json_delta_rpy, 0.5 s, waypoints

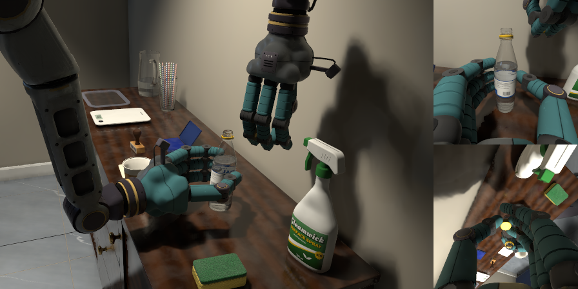R 875 -356 225, 0 1 -100, -98 21 1, 14, tips 0 -22 231, 37 -2 229, 0 20 234, -37 14 234. L 881 -241 104, 83 -56 0, -56 -83 0, 50, tips 0 40 231, 37 -36 233, 0 -38 234, -37 -38 234. Camera 41 -506 548, 87 30 -39, 35 -94 6

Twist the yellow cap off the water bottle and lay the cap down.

{"right": {"position": {"x": -0.9, "y": -18.9, "z": -134.5}, "rotation": {"roll": -0.5, "pitch": -0.3, "yaw": -0.1}, "grip": 0.00, "thumb": {"thumb_x": 0.0, "thumb_y": 20.5, "thumb_z": -8.7}, "index": {"index_x": 0.0, "index_y": -1.5, "index_z": -0.6}, "middle": {"middle_x": 0.0, "middle_y": -16.9, "middle_z": -6.9}, "ring": {"ring_x": 0.0, "ring_y": -15.5, "ring_z": -6.5}}, "left": {"position": {"x": 0.5, "y": 0.5, "z": -0.3}, "rotation": {"roll": -0.1, "pitch": 0.0, "yaw": -0.1}, "grip": 0.18, "thumb": {"thumb_x": 0.0, "thumb_y": -19.3, "thumb_z": -6.2}, "index": {"index_x": 0.0, "index_y": 11.4, "index_z": -3.2}, "middle": {"middle_x": 0.0, "middle_y": 9.2, "middle_z": -2.0}, "ring": {"ring_x": 0.0, "ring_y": 9.5, "ring_z": -2.0}}}
